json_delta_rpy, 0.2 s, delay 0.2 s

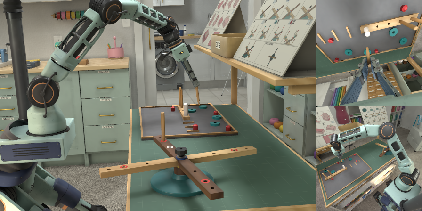R 620 314 924, 44 2 -90, -4 100 1, 10. Base. Camera 336 -1324 1204, 7 97 -22, 100 -8 -4

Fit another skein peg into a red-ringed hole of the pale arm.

{"arm": {"position": {"x": 2.4, "y": -49.2, "z": 2.3}, "rotation": {"roll": 0.1, "pitch": 0.2, "yaw": -0.6}, "grip": 0.00}}
